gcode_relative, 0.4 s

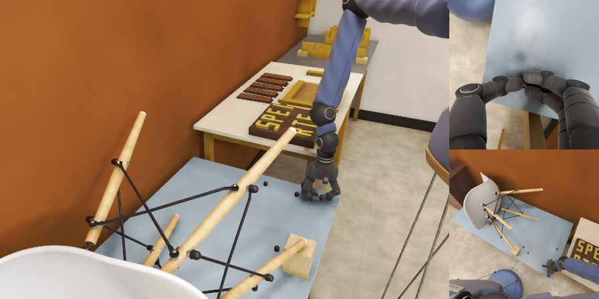R 254 -540 4, -1 1 -100, 97 -24 -1, 1, tips 0 -13 159, 15 8 159, -15 12 161. Base. Camera 686 528 889, -5 -86 -51, -100 6 0

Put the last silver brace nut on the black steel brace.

G91 G1 X0.0 Y0.0 Z0.0 A0.0 B0.0 C0.0 S15.3
M100 (thumb) 0.0 -6.0 0.0
M100 (index) 0.0 9.5 1.1
M100 (middle) 0.0 7.9 -0.1
